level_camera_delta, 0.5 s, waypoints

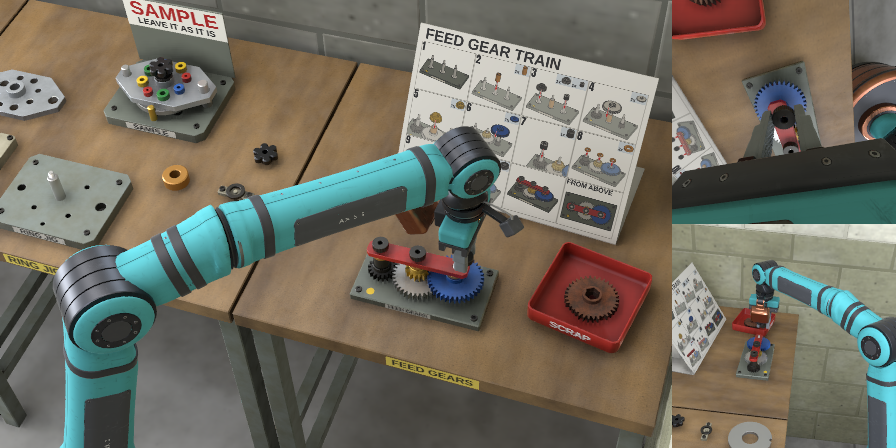R 92 1435 1112, 1 100 0, -41 0 -91, 27. Camera 1565, -6 77 64, 100 8 0

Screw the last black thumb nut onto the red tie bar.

R486523518500426501496
